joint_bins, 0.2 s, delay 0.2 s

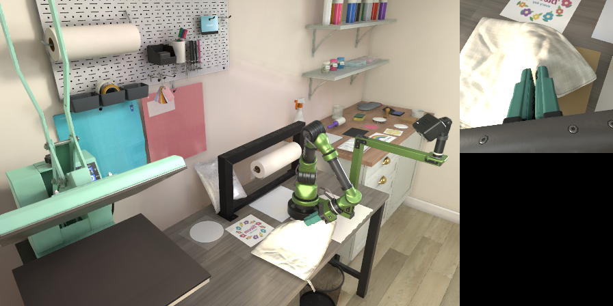R joints -27 24 49 135 -80 99 -42, 183 133 867, 42 -64 -64, -84 -55 0, 7. Camera 1216 735 1721, -63 -66 -41, -71 70 -2

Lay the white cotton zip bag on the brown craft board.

119 146 122 129 121 123 148 18
